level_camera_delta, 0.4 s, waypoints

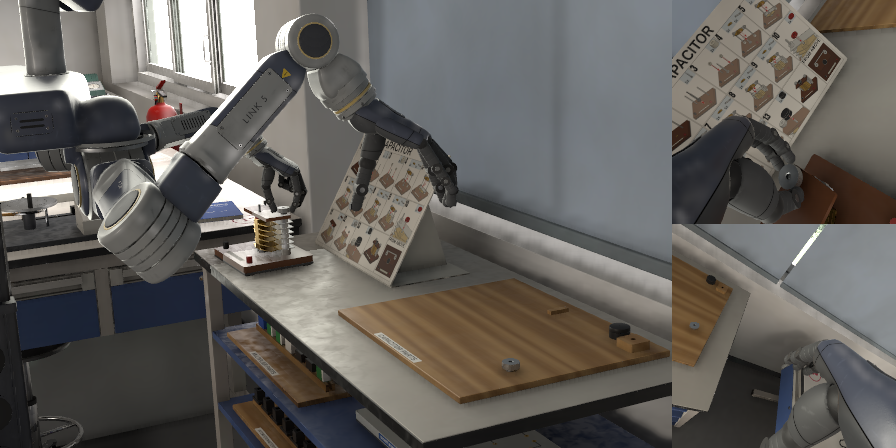R 71 292 1302, 0 100 0, 99 0 14, 96, tips 15 -12 123, 21 106 124, 4 106 125, -13 107 122, -28 104 102. L -143 514 2272, 0 100 0, -100 0 7, 27, tips 17 -25 125, 24 -66 126, 6 -66 125, -10 -43 56, -22 -42 51. Base. Camera 651, -1 24 97, 100 5 0

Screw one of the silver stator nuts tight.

R499500500t500500500 L499500499500426500505t500502500i500497500m500497500r500501504l500501503 B500500500
